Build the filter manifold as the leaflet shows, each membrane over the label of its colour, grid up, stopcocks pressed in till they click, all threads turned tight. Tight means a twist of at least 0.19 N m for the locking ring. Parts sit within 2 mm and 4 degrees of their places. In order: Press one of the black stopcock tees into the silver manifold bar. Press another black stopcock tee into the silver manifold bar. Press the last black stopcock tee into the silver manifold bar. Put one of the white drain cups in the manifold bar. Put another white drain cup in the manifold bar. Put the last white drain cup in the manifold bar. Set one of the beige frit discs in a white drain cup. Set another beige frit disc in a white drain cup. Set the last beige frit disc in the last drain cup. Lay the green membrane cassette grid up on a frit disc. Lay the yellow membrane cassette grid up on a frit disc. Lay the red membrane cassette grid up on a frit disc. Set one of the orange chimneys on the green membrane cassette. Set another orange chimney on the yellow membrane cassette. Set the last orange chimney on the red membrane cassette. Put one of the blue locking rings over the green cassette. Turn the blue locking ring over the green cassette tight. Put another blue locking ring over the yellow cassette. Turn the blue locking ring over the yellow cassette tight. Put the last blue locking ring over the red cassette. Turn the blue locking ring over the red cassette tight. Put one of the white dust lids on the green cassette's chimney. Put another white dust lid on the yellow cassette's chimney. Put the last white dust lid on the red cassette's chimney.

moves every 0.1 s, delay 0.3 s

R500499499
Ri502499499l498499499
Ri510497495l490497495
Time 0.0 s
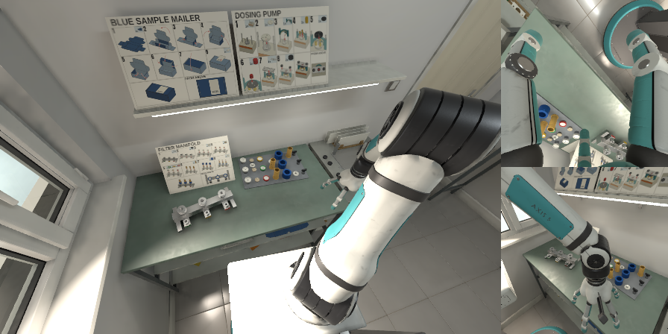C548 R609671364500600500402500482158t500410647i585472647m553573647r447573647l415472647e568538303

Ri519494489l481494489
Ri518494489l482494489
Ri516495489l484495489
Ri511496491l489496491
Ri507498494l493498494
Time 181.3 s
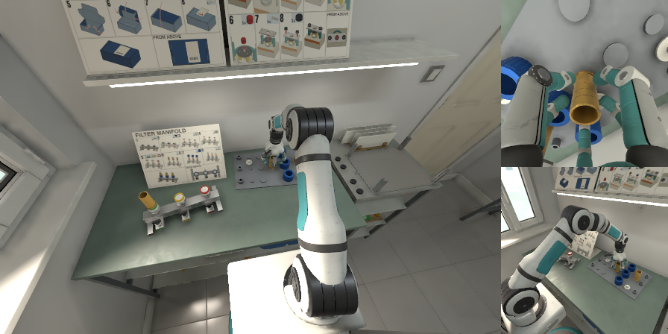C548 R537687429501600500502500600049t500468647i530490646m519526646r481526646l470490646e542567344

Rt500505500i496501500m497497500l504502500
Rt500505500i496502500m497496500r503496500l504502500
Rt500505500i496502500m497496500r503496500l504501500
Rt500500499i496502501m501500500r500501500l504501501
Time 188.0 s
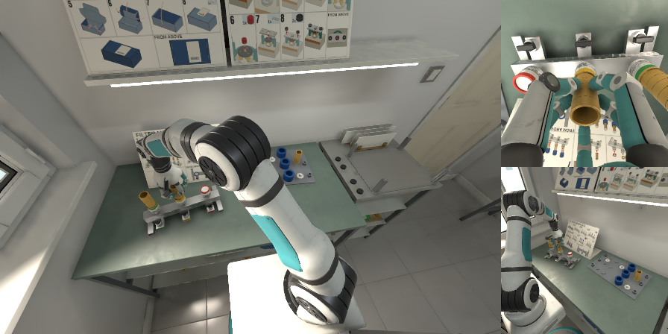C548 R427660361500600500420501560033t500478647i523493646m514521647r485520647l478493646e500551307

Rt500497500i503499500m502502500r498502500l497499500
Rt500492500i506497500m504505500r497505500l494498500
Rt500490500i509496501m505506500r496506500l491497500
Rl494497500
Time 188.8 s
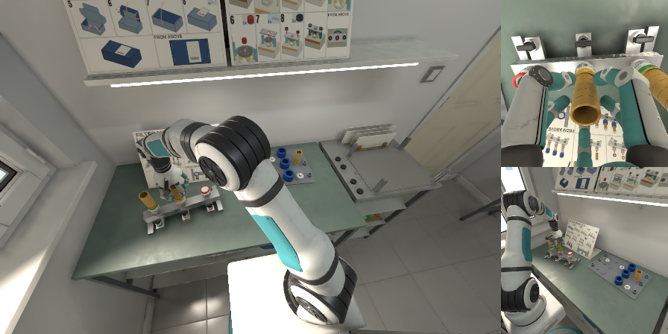C548 R427660361500600500420501560051t500467647i531490646m520527647r480527647l469491646e500551307

R501480499t500501500i499501500m499498500r501498500l501500500
R502471499t500503499i496501499m497496498r503495498l504501499
R502466500t500501500i499500500m499499500r501499500l501500500
R505469502
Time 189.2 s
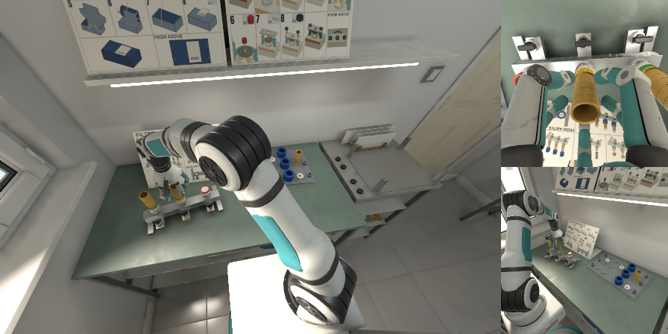C548 R427658361500600500420500560053t500466647i533489646m520528647r480528647l468490646e501550306

R511477505500502500500r499501500
R522489510500505500500
R533499516500507500500
R542505521500508500500
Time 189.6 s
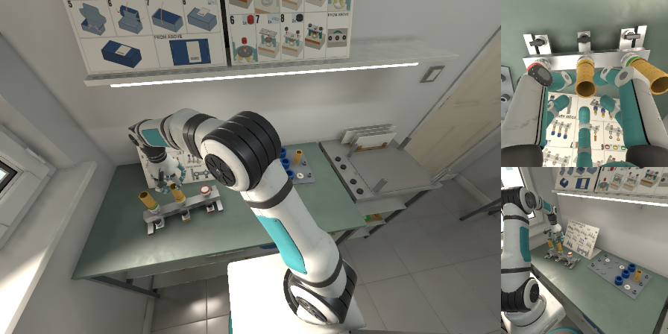C548 R427646361500600500420500560049t500468647i531490646m519526647r481526647l470490646e504547304

R547507524500509500500
R550508524500510500500
R550508524501511500500
R549508524501511499500
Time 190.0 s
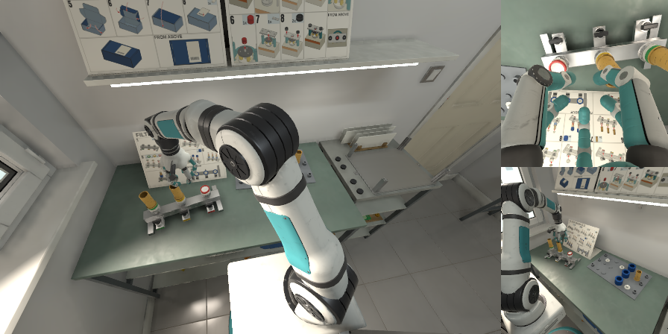C548 R440645368500600500426500567049t500467647i531490646m519526647r481526646l469490646e510544305

R549508525500510499500
R549508525500510500500
R549507525500510500500
R550507524500510499500
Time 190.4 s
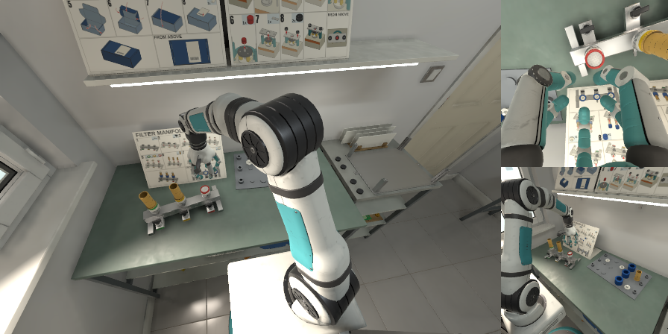C548 R461649379500600500437500578049t500467647i531490646m519526647r481526646l469490646e518541307

R549508524501510499500
R549508525501510500500
R549508525501510500500
R549508525500511500500
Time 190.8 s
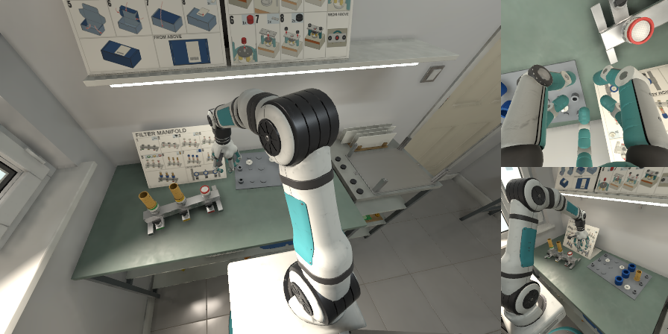C548 R481653390500600499449501586049t500467647i531490646m519526647r481526646l469490646e525542312

R549508524500511499500
R549508524500510499500
R549508524501510500500
R549507525501510500500
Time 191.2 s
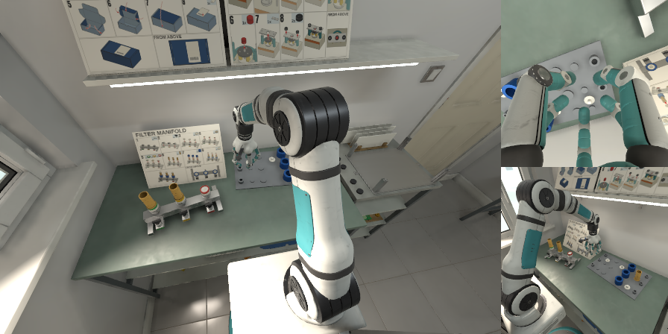C548 R502657402500600499464500593049t500467647i531490646m519526647r481526646l469490646e531543318

R549507525501510499500
R549508525500510499500
R549508524500510500500
R549508524501510500500
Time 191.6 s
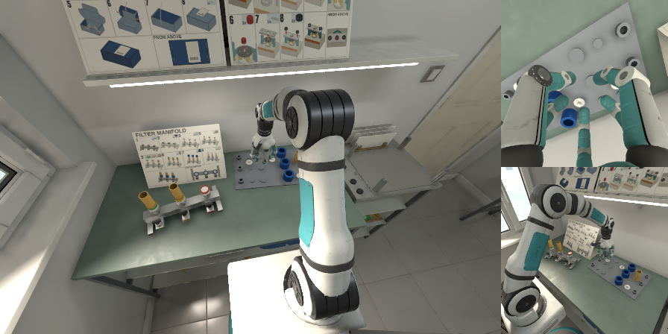C548 R523660413500600500478500598049t500467647i531490646m519526647r481526646l469490646e538547325

R549508525501510500500
R549508525500510500500
R548508524500510499500
R545507522501510499500
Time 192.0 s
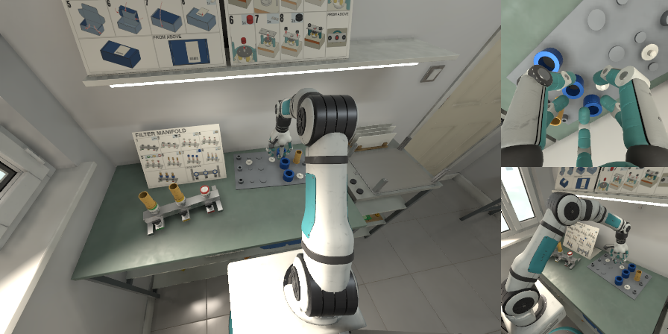C548 R544664424500600500493500600049t500467647i531490646m519526647r481526646l469490646e546554333

R540506520501509500500
R531505515501507500500
R521504510501505499500
R511501505
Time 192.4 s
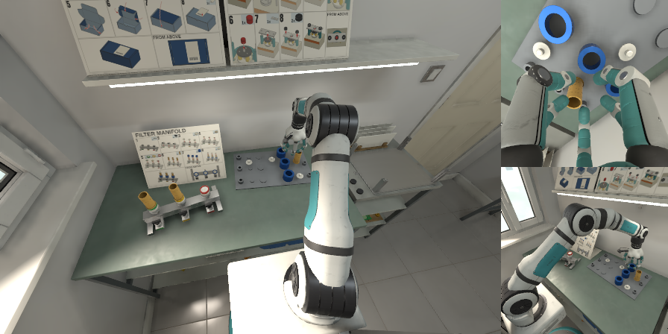C548 R564668434500600499509501600049t500467647i531490646m519526647r481526646l469490646e554564342

hold
hold
hold
hold
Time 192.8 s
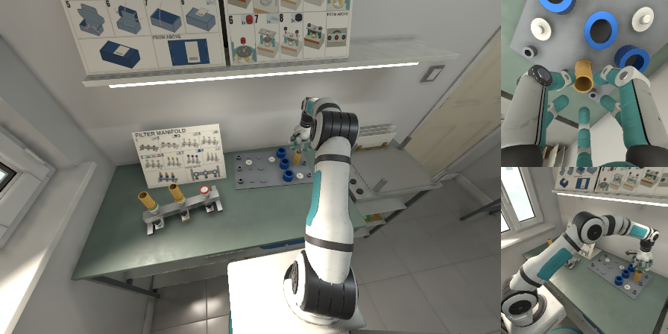C548 R574670440500600500516500599049t500467647i531490646m519526647r481526646l469490646e559571345

hold
R498499499
hold
hold
hold
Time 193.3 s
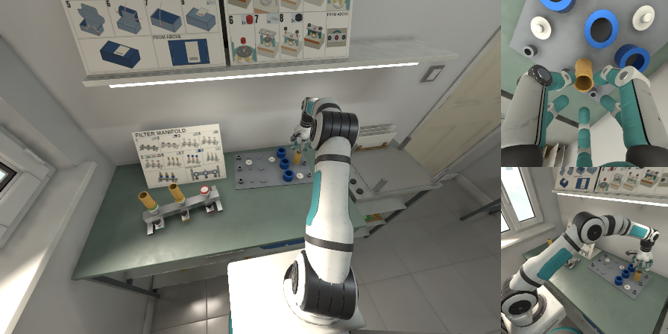C548 R574670440501600500516500599049t500467647i531490646m519526647r481526646l469490646e559571345

R502508497500500501500
R503519496
R503530497
R501533498
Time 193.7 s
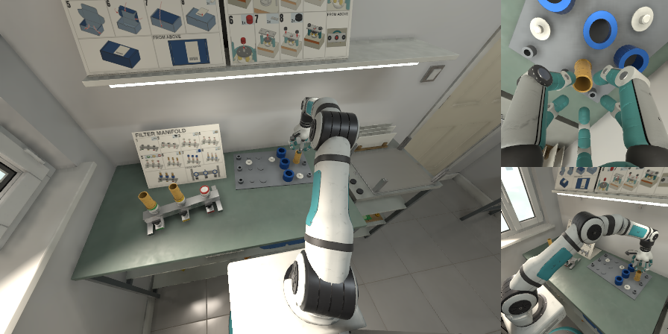C548 R574670440501600500516500599049t500467647i531490646m519526647r481526646l469490646e558571345

R500528499
R500519499500500500500
R500509499
hold
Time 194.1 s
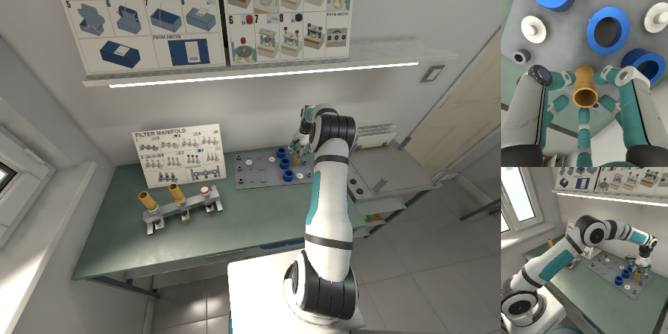C548 R575681439500600500516500599049t500467647i531490646m519526647r481526646l469490646e559575348

hold
Rt500502500i499500500m499498500r501499500l501501500
Rt500505500i496501500m497495500r503497500l504502500
Rt500505500
Rt500505500i496502500m496495500r503497500l504501500
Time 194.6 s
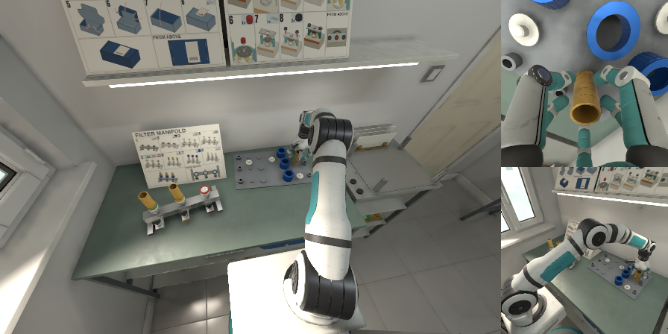C548 R575687439500600500516500599049t500467647i531490646m519526647r481526646l469490646e560578349

Rt500505500i496502500m496495500r503496500l505501500
Rt500505500i496502500m496495500
Rt500505500i495501500m496495499r502496500l505501500
Rt500500499i495501500m499499499r503496500l505502500
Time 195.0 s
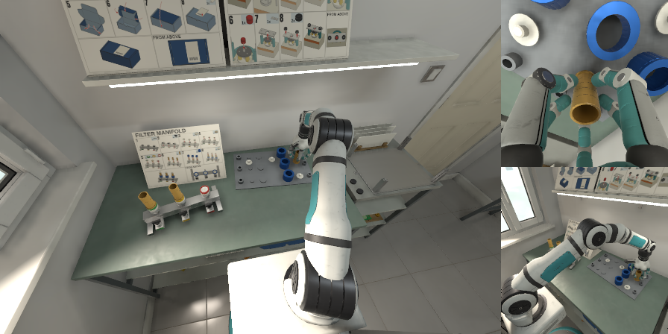C548 R575687439500600500516500599038t500473647i527491646m516521647r484523646l473492646e560578349

Ri495501500r500499500l500500499
Rt500503499i499500499m498497498r501499499l502501499
Rt500507498i495502497m494492497r503495497l507502497
Rt500508498i493503496m494491496r505493496l510503496
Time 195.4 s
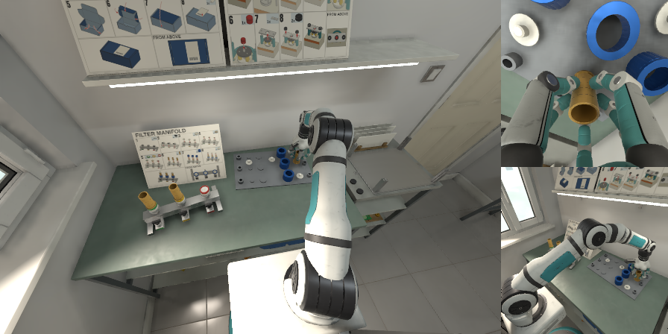C548 R575687439500600500516500599033t500476647i523493647m514519648r485520647l477492647e560578349

Rt500505498i495502498m495493497r504495497l507502497
hold
Rr504495498
Ri495501498
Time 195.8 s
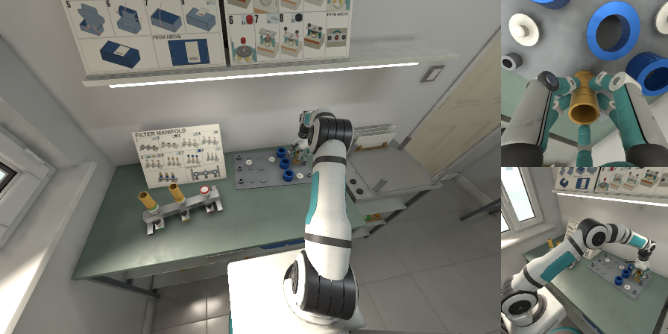C548 R575687439500600500516500599031t500477647i522493646m514519647r486520646l477492647e560578349

hold
R500498499
R499489498
R497477497500499500500
R490468493500498500500
R480466488500496500500
R468472482500493500500
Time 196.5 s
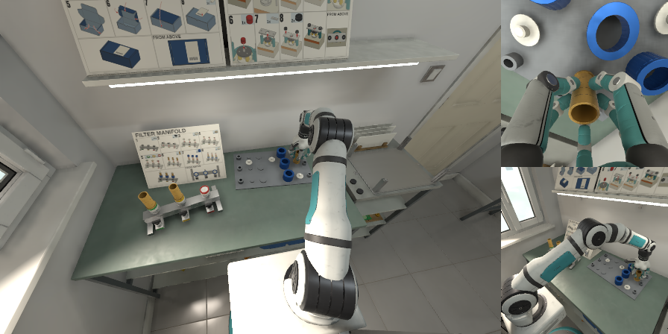C548 R574685439500600500516500599031t500477647i522493646m514519647r486520647l477492647e559577349

R460480477500491500500
R454486474500490500500
R452488473500490500500
R452489472499490500500
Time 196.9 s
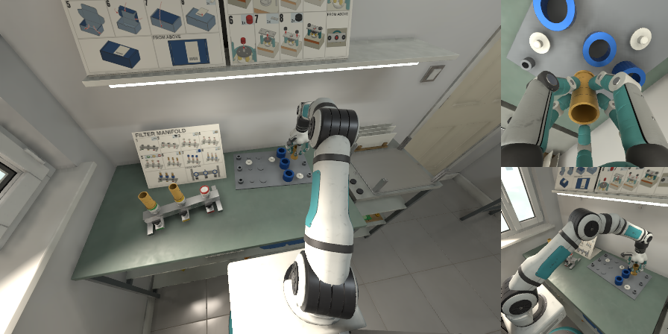C548 R564672433500600500508500600031t500477647i522493646m514519647r486520647l477492647e553563340

R452488472499490501500
R452489472500489501500t500506498m494493496l507503497
R453489472500489500500i494502497r504494497
R453489472499490500500r505494497
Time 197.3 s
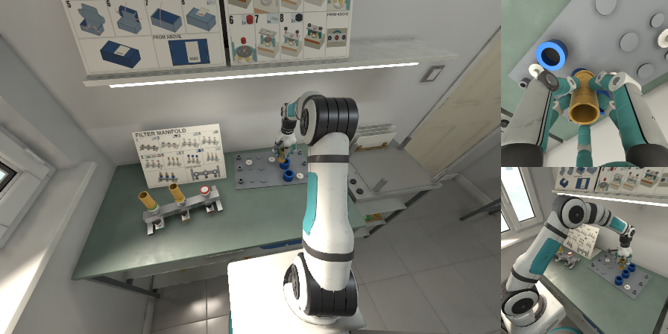C548 R543667422500600500493500600031t500477647i522493646m514519647r486520647l477492647e544553332

R452489473499490501500
R452489473500489501500t500506497i493502497m493492495r505493496l508503496
R453489472500489501500
R453489472500490500500
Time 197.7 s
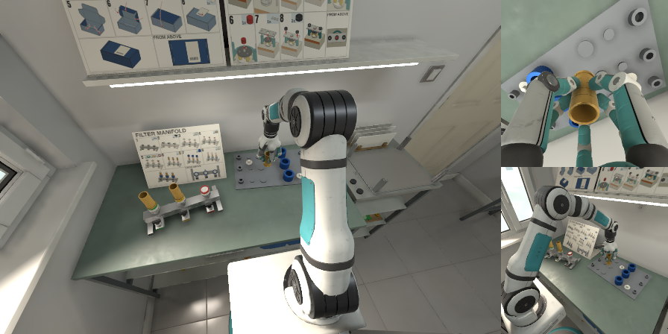C548 R522662410500600500477500597031t500477647i522493646m513519647r486520647l477492647e537546323

R453489473499490500500
R453488473499490501500
R453489472500490501500
R453489472500489501500
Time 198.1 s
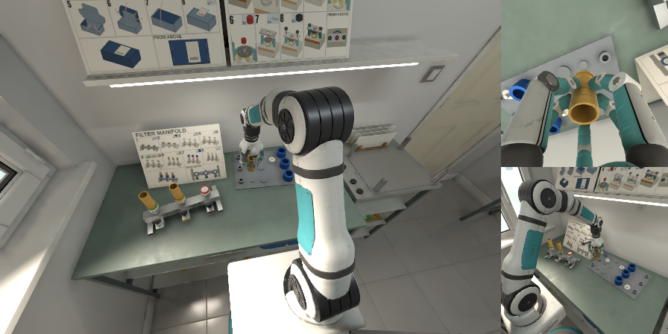C548 R504659400500600500464500593031t500477647i522493646m513519647r486519646l477492647e532543317

R453489472500489501500
R453489473500490501500
R453489473499490500500
R456489474499490500500
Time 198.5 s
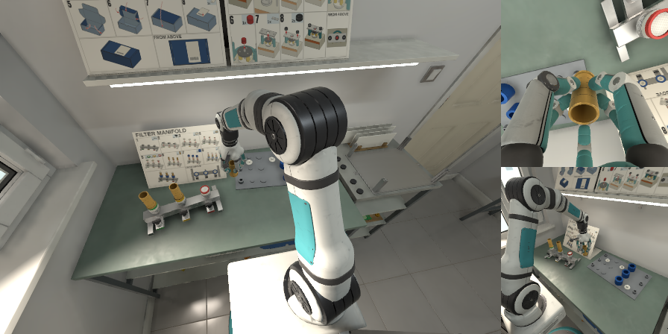C548 R483654388500600500450500586031t500477647i522493646m513519647r486519646l477492647e526540310

R460490477500491501500
R470492482500493501500
R480494488500495501500
R491497493
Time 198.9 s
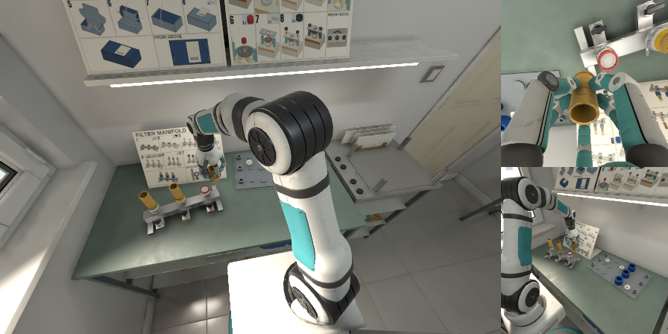C548 R460649375500600500436500576031t500477647i522493646m513519647r486519646l477492647e518540305

hold
hold
hold
hold
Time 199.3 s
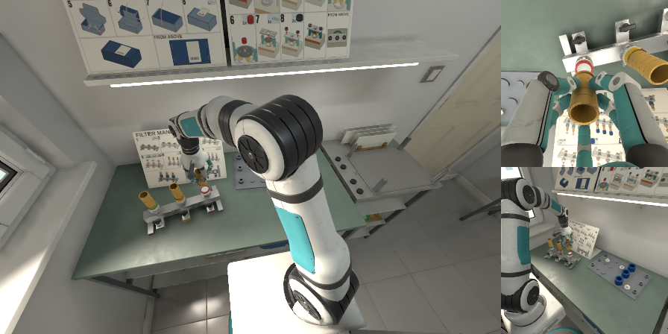C548 R452648371500600500431500572031t500477647i522493646m513519647r486519646l477492647e516541304

hold
R503499500
hold
hold
hold
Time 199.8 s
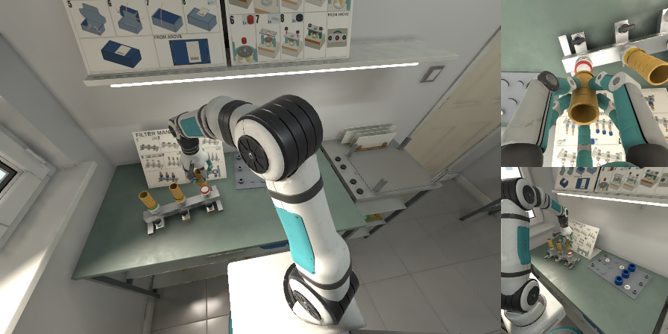C548 R453648371500600500431500573031t500477647i522493646m513519647r486519646l477492647e516541304

R501509499
R500518499500500499500
R500521500
R500518500
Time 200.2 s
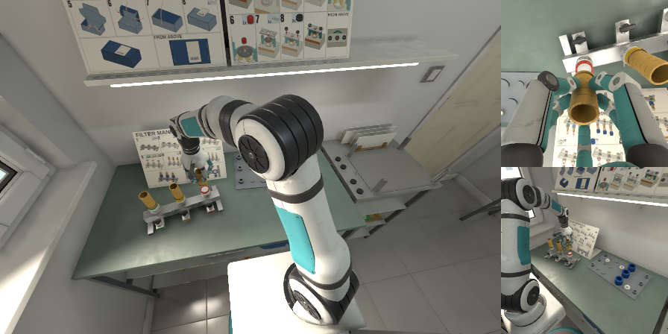C548 R453648371499600500431500573031t500477647i522493646m513519647r486519646l477492647e516541305

R502514499
R502510499
R501507499
R501506499
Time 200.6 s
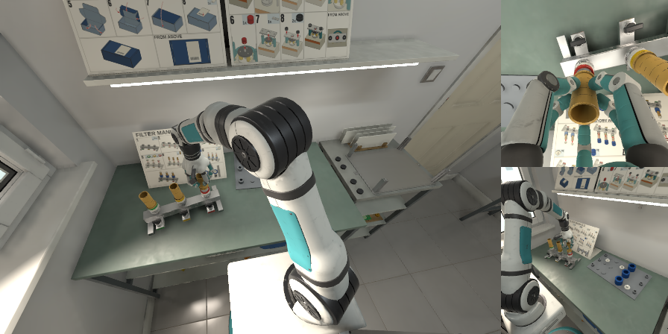C548 R453656371501600500431501573031t500477647i522493646m513519647r486519646l477492647e514543307

hold
hold
hold
Rt500508497i491502496m493491495r507492495l510504496
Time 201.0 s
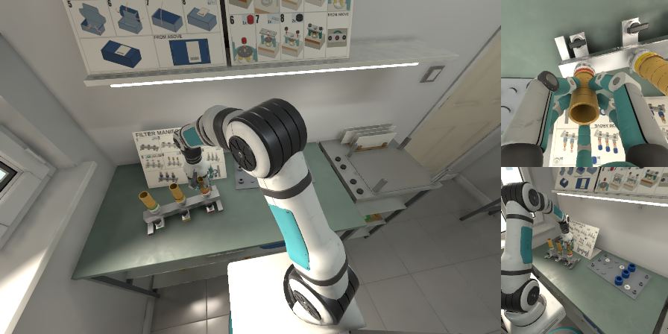C548 R453660371501600500431501573031t500477647i522493646m513519647r486519646l477492647e512544308

R501499500t500507497i492502496m494492496r506493496l509503496
Rt500502499i497501499m498497499r502498499l503501499
Rt500499500i501500500m500501500r499500500l499500500
Rr499501500
Rt500499500i501500500m500501500l499500500
Rt500499500i501500500m501501500r500501500
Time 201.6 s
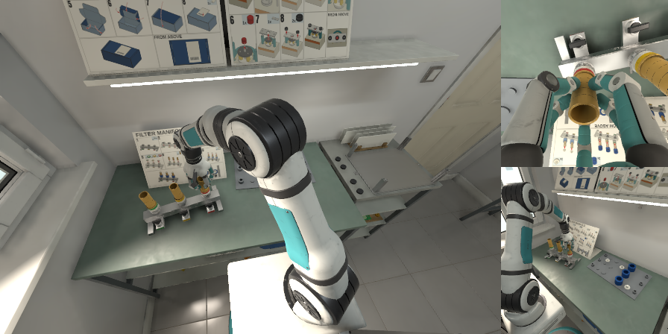C548 R453660371501600500431501573032t500476647i522493646m514519647r485520647l476492647e512544308

Rt500497500i503499500m502502500r498502500l497499500
Rt500494500i506498500m505506499r496505500l494498500
Rt500492500i508497500m505507499r495507500l492497500
Rr497505500l495498500
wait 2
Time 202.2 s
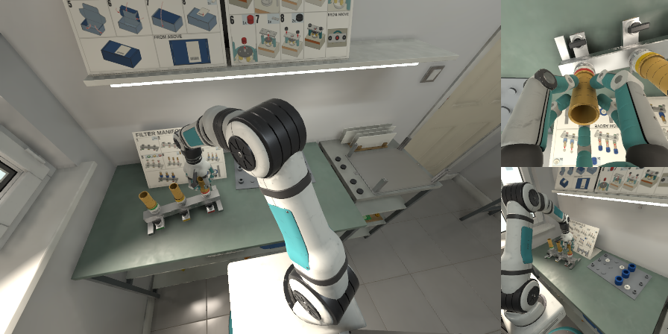C548 R453660371501600500431501573040t500472647i526492646m516522647r483523647l473491647e512544308

R501497499i501500500
R501490499
R501481499t500499500i501500500m501501500l499500500
R502472498t500496500i504499500m503503500r498504500l495499500
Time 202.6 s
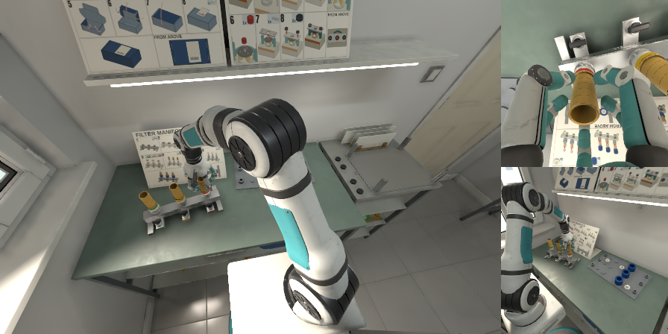C548 R453660371501600500431501573052t500466647i532490646m520527646r480527647l468489647e512544308

R502467499t500492500i508498500m505506500r495506500l492498500
R505470501500501500500t500492500i508497500m505506500r495507500l492498500
R511477503500502500500
R521489506500504500500m501502500
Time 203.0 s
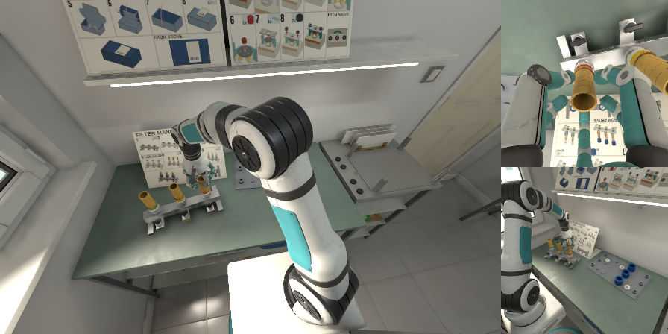C548 R453651371500600500431500573057t500464647i534489646m521529646r479529647l466489647e516541305

R531500509500506500500
R541509513500508500500
R546513516500510500500
R549515516500510500500
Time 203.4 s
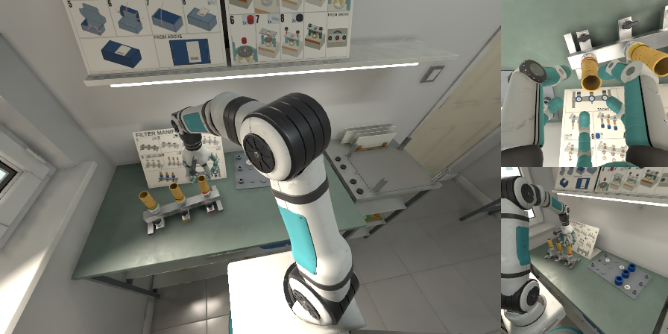C548 R457644373500600500434500575070t500457647i541487647m525534647r475535647l459487647e519539303

R550516516500510500500
R550516516501510500500
R549516516501510499500
R549516516500510499500
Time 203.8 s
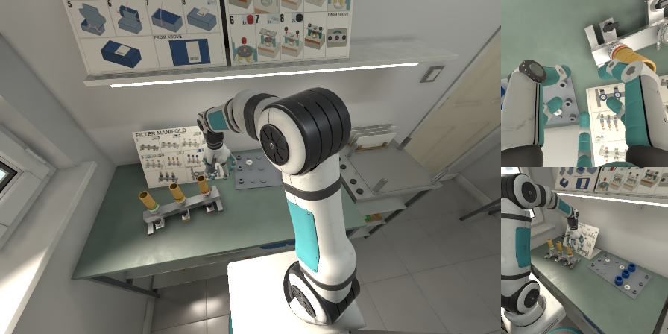C548 R476649380500600499444500583070t500457647i541486647m525534647r475535647l459487647e525538305

R549517516500510500500
R550516516501510500500
R550515516501511499500
R549516515500511499500
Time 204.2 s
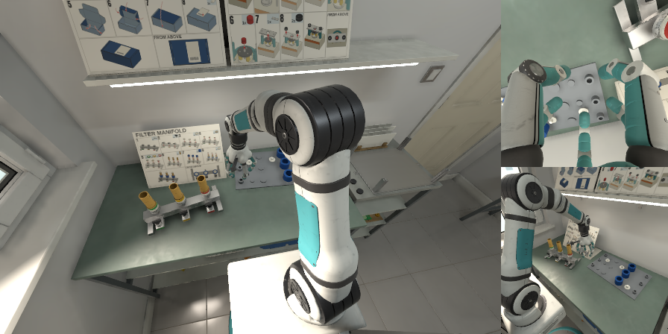C548 R497657387500600500458500591070t500457647i541486647m525534647r475535647l459487647e531538309

R549516516500510500500
R549516516500510500500
R549516516501510499500
R549516516501510499500
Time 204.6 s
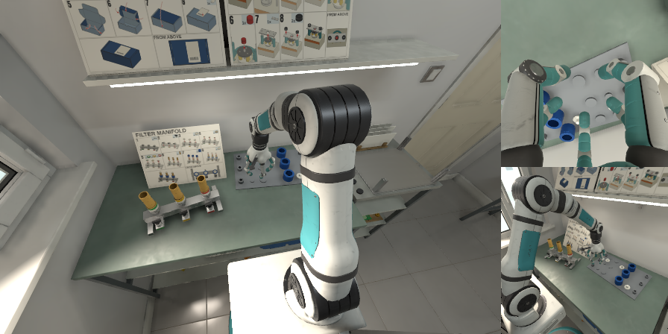C548 R518664394500600500473500596070t500457647i541486647m525534647r475535647l459487647e537541315

R548516516500510500500
R546515516500509500500
R541513513501508499500
R531509509501507499500
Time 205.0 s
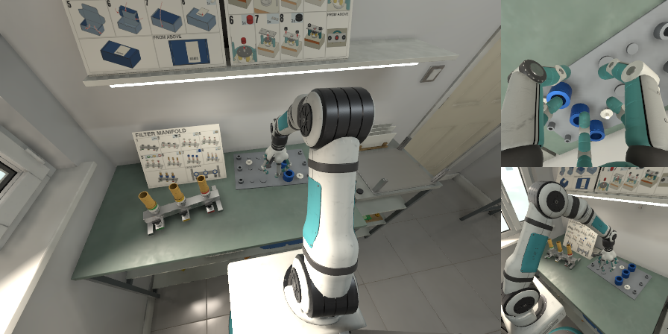C548 R539672402500600500487500599070t500457647i541486647m525534647r475535647l459487647e544545322

R521506506501505500500
R511503503
hold
R500499499
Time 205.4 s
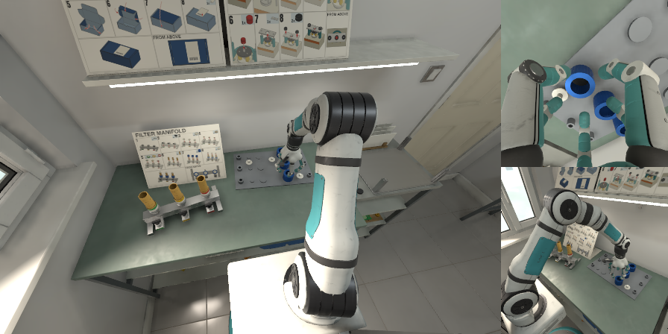C548 R555678408500600500500500600070t500457647i541486647m525534647r475535647l459487647e550550329

hold
hold
hold
R500499499
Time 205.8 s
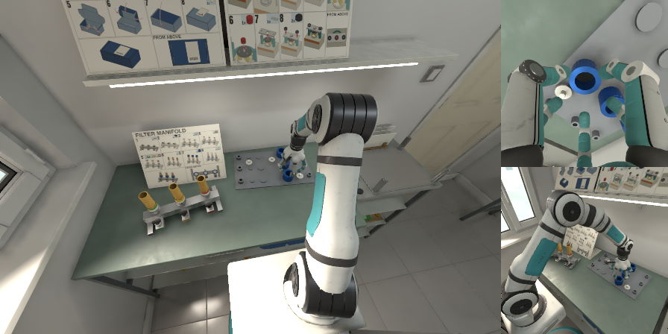C548 R558679409500600500502500600070t500457647i541486647m525534647r475535647l459487647e552551330

R499499499
hold
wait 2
R501509498499500500500
R501519498
